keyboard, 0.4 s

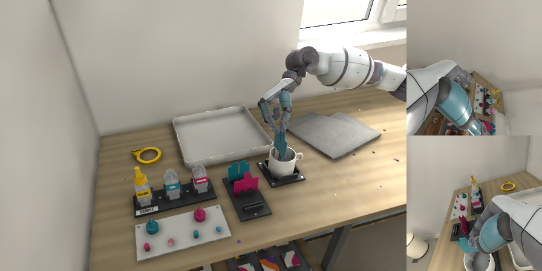R 212 498 692, 8 68 -72, -99 12 0, 0, tips 21 49 153, 25 66 155, 9 55 79. L 214 315 64, -22 18 96, 86 -43 28, 119, tips 21 13 152, 30 -130 154, 6 -130 154. Base. Camera 670, -3 59 80, 100 6 0

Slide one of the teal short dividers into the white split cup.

R> d2 f12 s1 j1
